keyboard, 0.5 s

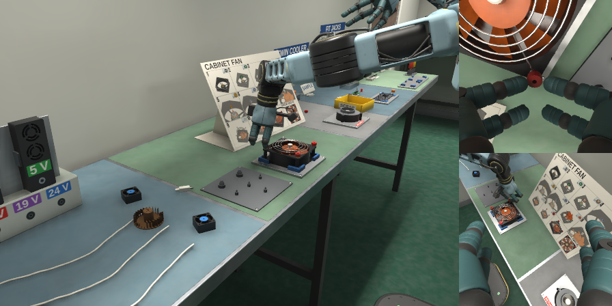R 411 75 1234, -77 60 -21, -32 -9 94, 112, tips 19 -66 131, 19 66 131, -19 66 131, -19 -66 131. L 87 412 1012, -13 99 3, -22 0 -98, 14, tips 19 15 109, 19 -15 109, -19 -15 109, -19 15 109. Base. Camera 462, 0 39 92, 100 0 0

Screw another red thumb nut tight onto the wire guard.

L> q1 x4 thumb 0 -3 -1 index 0 -1 0 middle 0 8 1 ring 0 -8 0
